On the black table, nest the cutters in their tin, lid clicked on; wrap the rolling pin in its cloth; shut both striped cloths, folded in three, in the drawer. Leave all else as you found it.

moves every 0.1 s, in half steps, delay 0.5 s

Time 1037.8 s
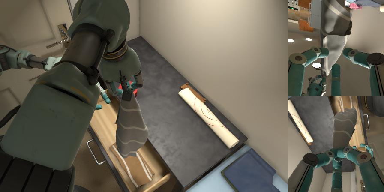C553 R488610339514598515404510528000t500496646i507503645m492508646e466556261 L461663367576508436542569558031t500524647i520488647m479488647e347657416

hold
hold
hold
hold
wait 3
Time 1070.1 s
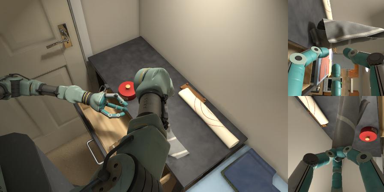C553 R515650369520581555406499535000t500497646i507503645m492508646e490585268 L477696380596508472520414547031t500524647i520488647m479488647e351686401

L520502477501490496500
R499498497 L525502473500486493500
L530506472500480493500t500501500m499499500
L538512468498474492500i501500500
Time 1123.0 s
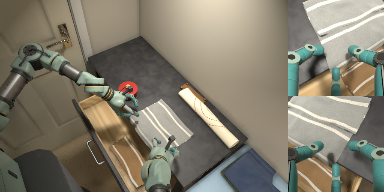C553 R520713340520574565555546430054t500465647i530518647m470518647e503643236 L487713388567574495545455423052t500534647i529483646m471483646e383653415

R474516502504484491500t500495500i505503500m495503500 L488516482507514493500t500505500i505497500m495497500
R474516502504484491500m497502500 L489516481509514494500m497498500
R476516501504486491500t500495500i505502500m495503500 L489516481509514494500t500505500i505497500m496497500
R476516501504486491500m497502500 L489516481508516496500m497498500
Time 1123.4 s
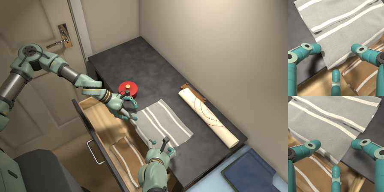C553 R517715340518572567563544436064t500460647i535520647m465520647e504645235 L486715385569572492536457417064t500540647i534480646m465480646e382655416

R476516501504486491500t500495500i504502500m496503500 L489516483506514494500t500505500i504497500m496498500
R478516500503488492500m497502500 L490516486506514494500i503498500
R483512501503490492500t500497500i503502500m497502500 L492512487t500503500m497498500
R486508500502492494500m498501500 L492508490505508496500i502499500m498499500
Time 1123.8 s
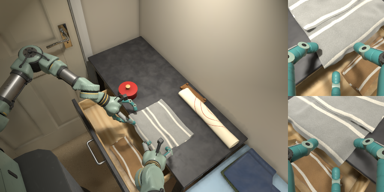C553 R514718341516570570569542441073t500455647i538523647m461522647e505649234 L484718383570570490529459414073t500545647i539478646m461478646e380658417

hold
hold
hold
hold
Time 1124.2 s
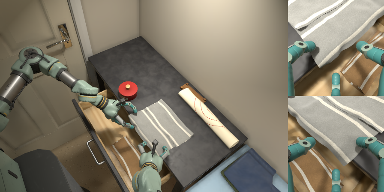C553 R510721341514568572576539448084t500449647i543525647m457525647e505652234 L483721380572569487520462410084t500550647i543475646m457475646e379660417

hold
hold
R498500499
hold
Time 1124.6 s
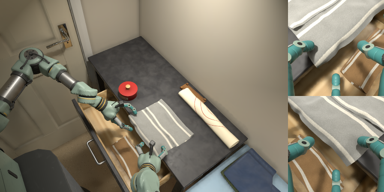C553 R508722341514567573579538451088t500448647i545526647m455526647e506654234 L482722379572568486517463408087t500552647i545474646m455474646e379662417

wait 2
R502498501 L503498499
R507498504t500501500m501499500 L508498503
R513498509t500505500i495497500m506497500 L515498510
R520498513t500502500i498499500m502499500e498484525 L522498514
R527498518t500505499i493496499m506496499e497480529 L527498520
R532496521t500501500i499500500m501499500e497480534 L531498523t500499500i499501500m501501500
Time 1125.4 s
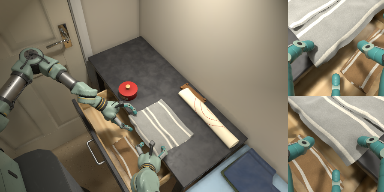C553 R508722341513567573579538451088t500448647i545526647m455526647e506654234 L482722379572568486516463408088t500552647i545474646m455474646e379662417

R529496517m499500500 L531498523m501500500
R523496515t500501500i499500500m501500500 L529498522t500498500i498502500m502501500
R516496508t500501500i499500500m501500500 L522496517t500495500i494504500m506504500e519490493
R508494503t500503500i497498500m502499500 L514496512t500497500i497502500m503502500e516490494
